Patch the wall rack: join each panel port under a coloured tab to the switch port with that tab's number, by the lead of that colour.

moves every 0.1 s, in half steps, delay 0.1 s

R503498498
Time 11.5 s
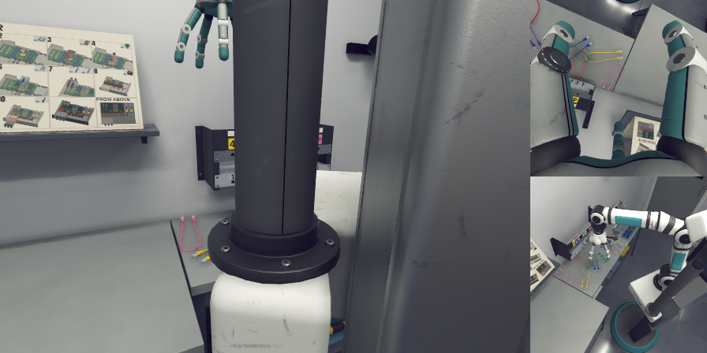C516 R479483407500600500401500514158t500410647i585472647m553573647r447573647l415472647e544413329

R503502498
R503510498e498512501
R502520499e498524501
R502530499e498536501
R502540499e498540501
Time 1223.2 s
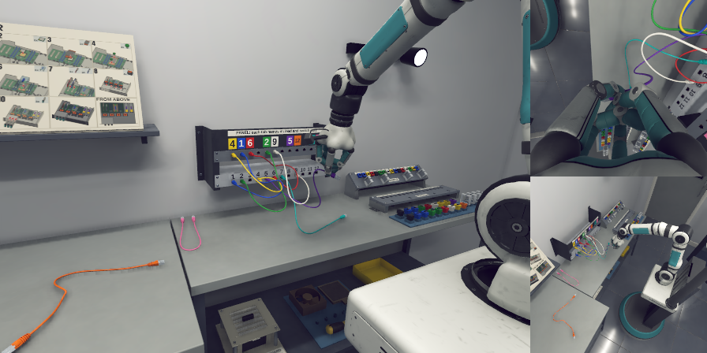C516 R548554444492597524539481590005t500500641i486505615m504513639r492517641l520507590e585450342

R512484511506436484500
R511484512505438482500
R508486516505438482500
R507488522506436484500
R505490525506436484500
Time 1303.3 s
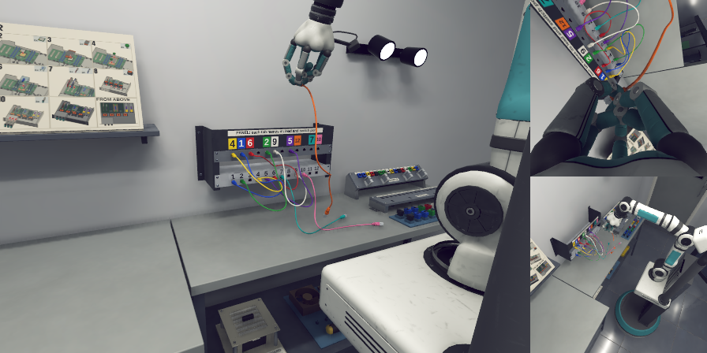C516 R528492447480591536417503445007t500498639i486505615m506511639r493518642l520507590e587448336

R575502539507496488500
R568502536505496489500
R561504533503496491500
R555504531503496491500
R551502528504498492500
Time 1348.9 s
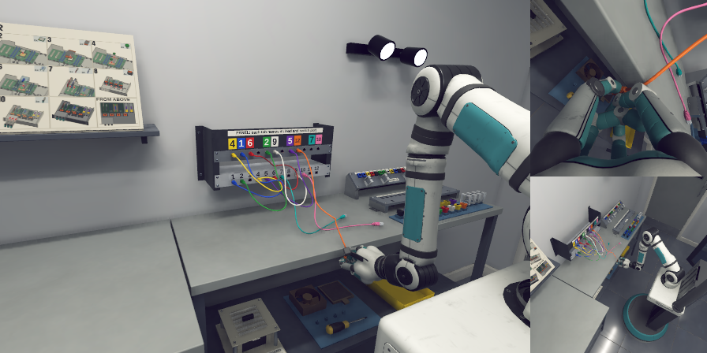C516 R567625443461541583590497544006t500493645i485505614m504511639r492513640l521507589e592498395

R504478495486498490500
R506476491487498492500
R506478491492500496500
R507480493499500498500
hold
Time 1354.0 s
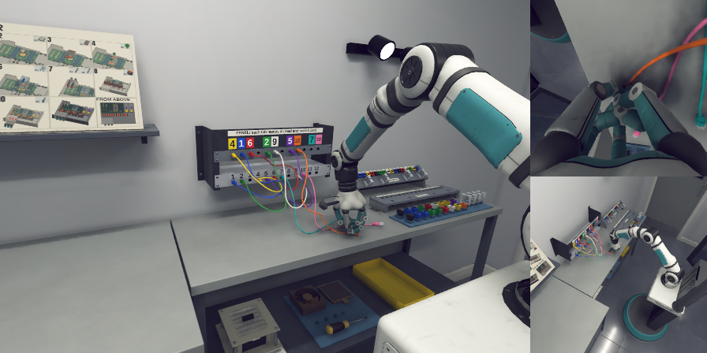C516 R577611463517598488558500582001t500500642i485505614m513507640r496509637l521507589e582489389

Rm500494497
hold
Rm500494497
hold
Rm500494497
hold
Rm501494497
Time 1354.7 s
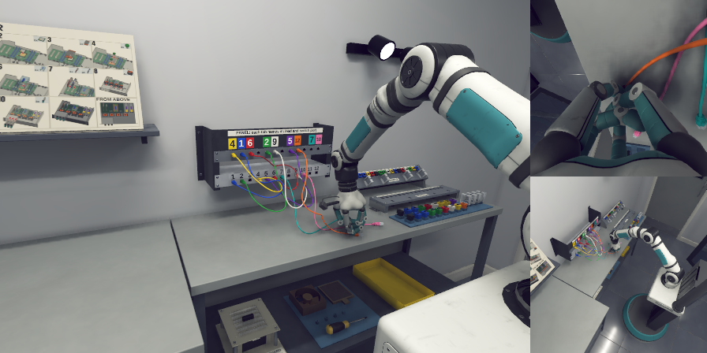C516 R577611463517598488558500582001t500500642i485505614m514507640r496509637l521507589e582489389

hold
hold
hold
hold
hold
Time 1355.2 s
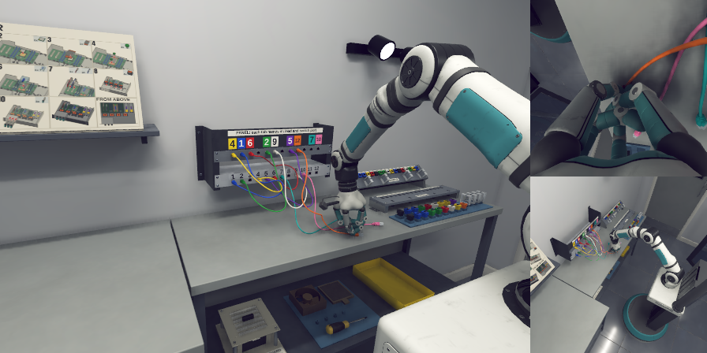C516 R577611463517598488558500582001t500500641i485505614m514506640r496509637l521507589e582489389

Rt500493502
Rt500491502
hold
Rt500498500
Rt500498499
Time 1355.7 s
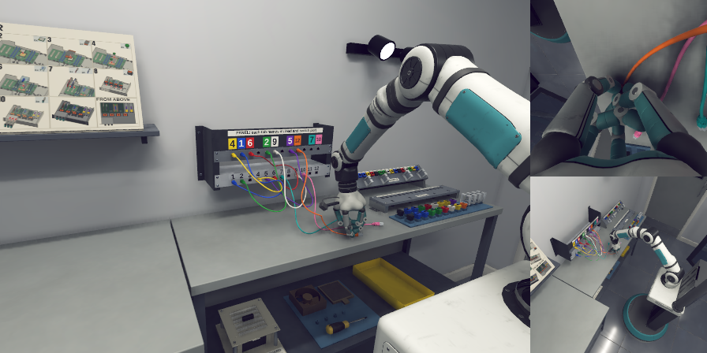C516 R577611463517598488558500582003t500492643i485505614m515501638r496504635l521507589e582490389

Rt500496500
Rt500499499
Rt500504497
Rt500506496
hold
hold
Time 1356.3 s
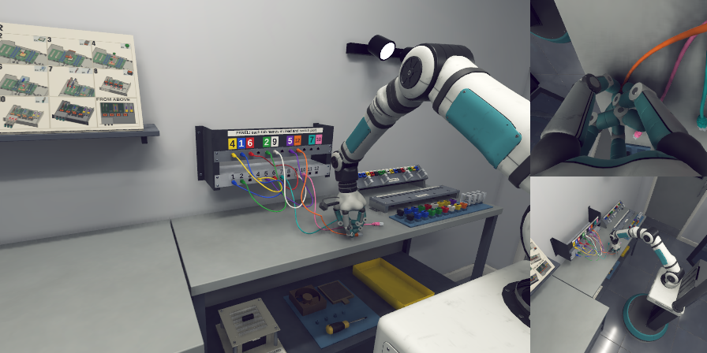C516 R577611463517598488558500582003t500491642i485505614m515501637r497503633l521507589e582490389

R502488499t500503491i537488533m489503495r499502499l467489551
R502478499500498500500t500498493i598468534m491506495r497504499l405468562
R502468503501492502500t500495493i618463515m496508496r495506499l370457535
R503464508502484503500t500498493i607468500m501506496r494505497
R502472511502476503500t500494496i570480478m503508498r495506498l433478478
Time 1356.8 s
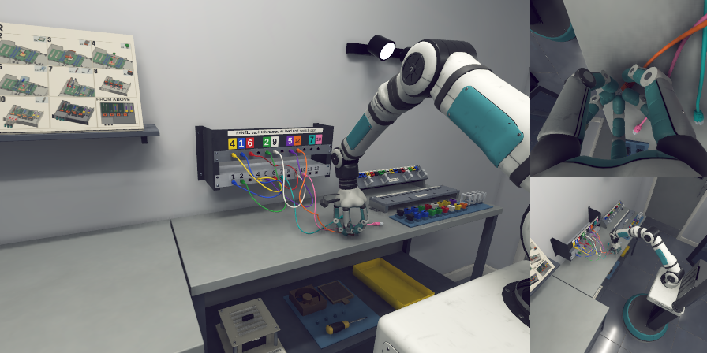C516 R578607463517598489556500583007t500487636i541484653m508507634r493509635l457486653e583487388

R503474515502470503500i524493486
R504470517503468505500t500497499i513497490l491497493
R504470517503468505500t500498501
R504472517501468504500t500499500r500501500
R504474517501470504500
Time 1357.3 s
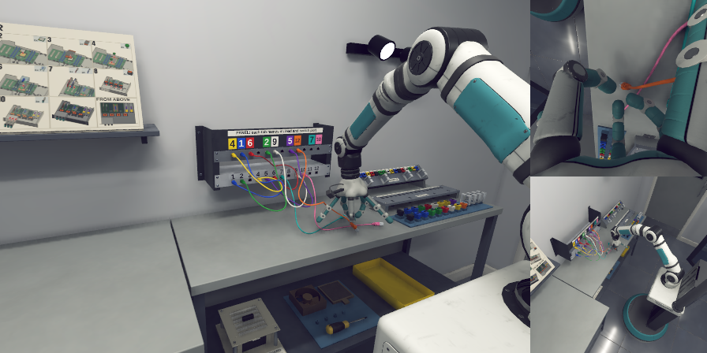C516 R578600468515599495532500595021t500481633i611464631m511515632r489515633l388463630e584483385

R504484509502482503500
R501494502501494502500
R501498497
hold
Ri503499497l496499496
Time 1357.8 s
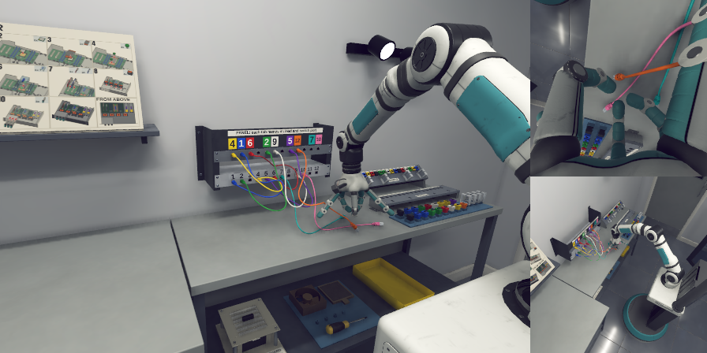C516 R578597470513599498518500598022t500481633i613463629m511515632r489515632l387463629e585482385

Ri494502505l505502504
Ri490504509l517506513
Ri489504509
Ri491503507l518506512
Ri495502503l519506510
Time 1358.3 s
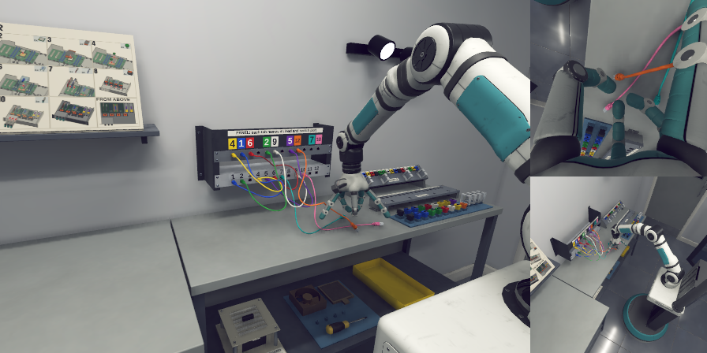C516 R578597470514599498518500598022t500481632i604466637m511515632r489515632l401468640e585482385

Ri495502503l520506509
Ri495501502l520506507
Ri495501502l520507506
Rl521507504
Rl521507503
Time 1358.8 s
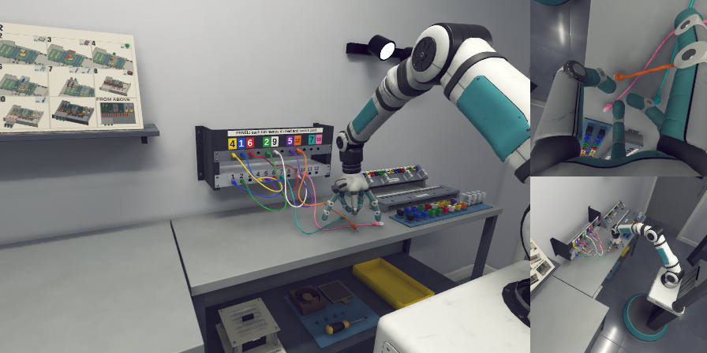C516 R578597470514599498518500598022t500481632i596469641m511515632r489515632l429477652e585482385

Rl521507501
Rl521507500
Ri493502504l521507498
Ri487504505l520506497
Ri480507508l520506495
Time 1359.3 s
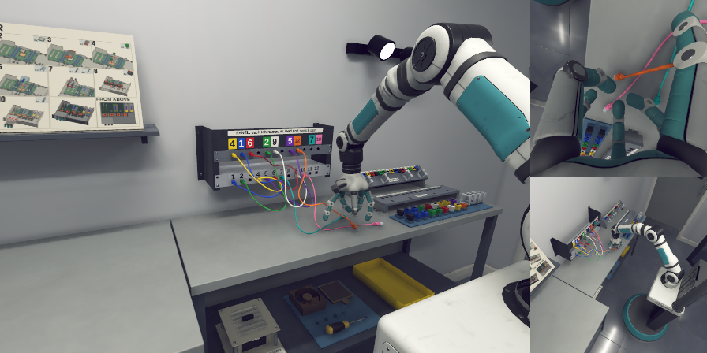C516 R578597470514599498518500598022t500481632i594469642m511515632r489515632l458486653e585482385

Ri480507507l519506494
Ri480507505l519506493
Ri480507503l518506491
Ri479507502l517506490
Ri480507500l516506489
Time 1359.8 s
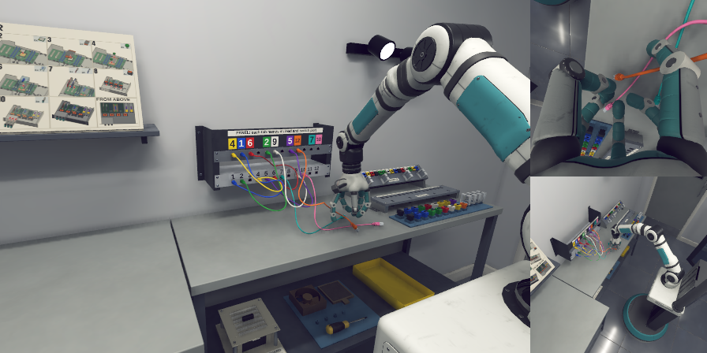C516 R578597470514599498518500598022t500481632i562480651m511515632r489515632l489496643e585482385

Ri480506499l515505488
Ri480506497l515505487
Ri480506496l514504486
Ri481506495l513504485
Ri482506493l511504484
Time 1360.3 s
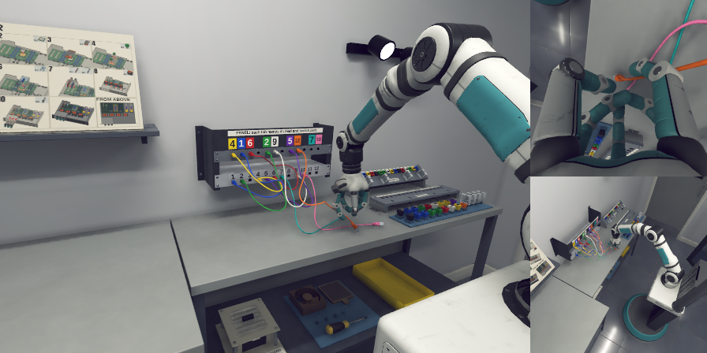C516 R578597470514599498518500598022t500481632i532489649m511516633r489515632l511503625e585482385

Ri482506492l508503487
Ri483506491l505502489
Ri484505490l502501491
Ri485505489l501500493
Ri485505488l500500493
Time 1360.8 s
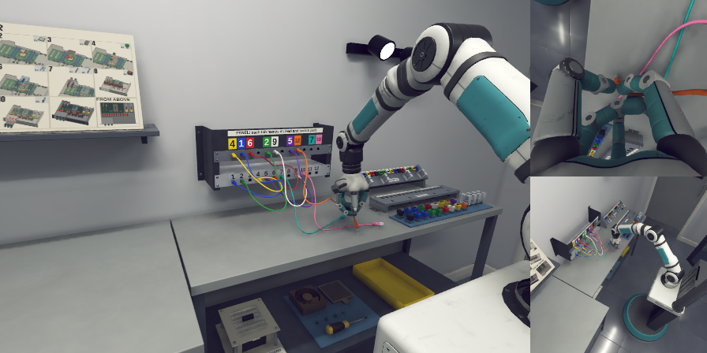C516 R578597470514599498518500598022t500481632i507498637m511516633r489515632l521507607e585482385

R503498501500498500500i486505487l500500494
R503500505501488502500i487504486l500500494
R502502511501480504500i489504485l499500494
R503502512501476504500i489504485l499500494
R505502511501478504500i490503485
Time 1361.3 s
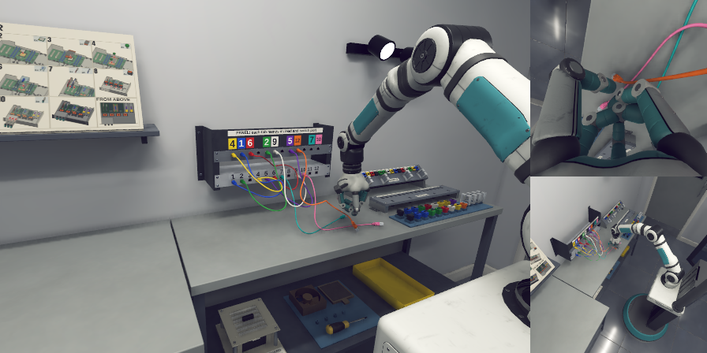C516 R579597472512599499509500600022t500481633i490503620m511516633r489516633l521507595e585483385

R503500505
R501498502500496500500
R499496498500498500500i495502491
hold
R502498499l499499503
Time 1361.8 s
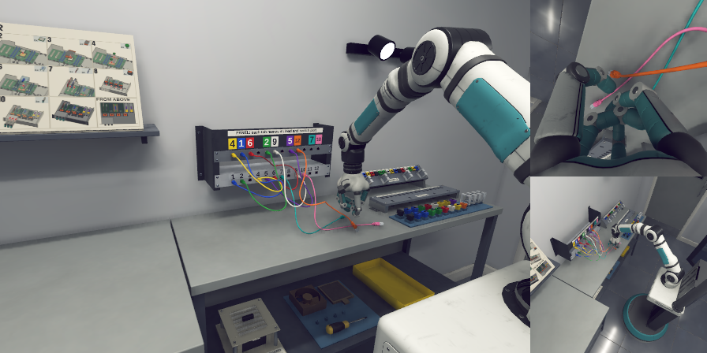C516 R579597473511599500500500600022t500481632i486504615m511516633r489516633l521508590e586484386

hold
hold
hold
hold
hold
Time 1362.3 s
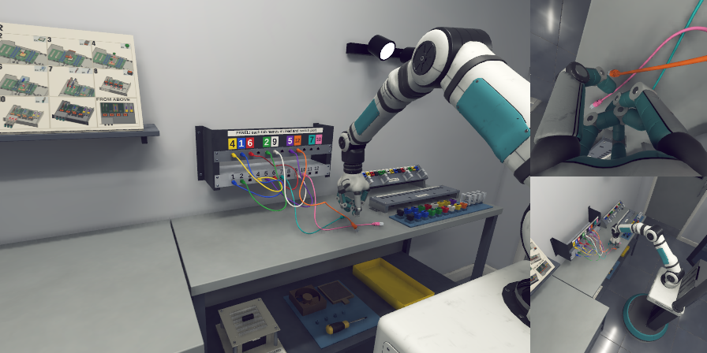C516 R579597473510599500500500600022t500481632i486505615m511516633r489516633l521508590e586484386

hold
hold
hold
hold
hold
